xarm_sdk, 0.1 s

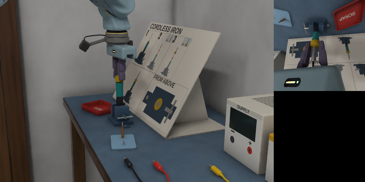R 508 479 140, 0 0 -100, -21 98 0, 23. Camera 258 -509 359, 29 92 -26, 95 -30 0
arm.set_servo_cartesian([507.7, 478.6, 139.8, -179.9, -0.1, -168.0])
arm.set_gripper_position(269)

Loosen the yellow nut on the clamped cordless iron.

arm.set_servo_cartesian([504.8, 475.3, 139.8, -179.9, -0.1, -140.0])
arm.set_gripper_position(0)
